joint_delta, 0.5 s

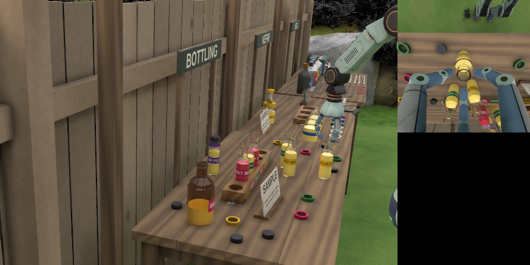R joints 38 19 115 5 42 -101, 341 -263 180, 0 0 -100, 50 87 0, 45, tips 0 -31 146, 26 15 147, -27 15 146. Torso joints 307. Base. Camera 266 1652 743, 30 -91 -30, -94 -33 4

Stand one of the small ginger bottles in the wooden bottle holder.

R498531513506455496501t500500500i500500500m500500500 B500500500
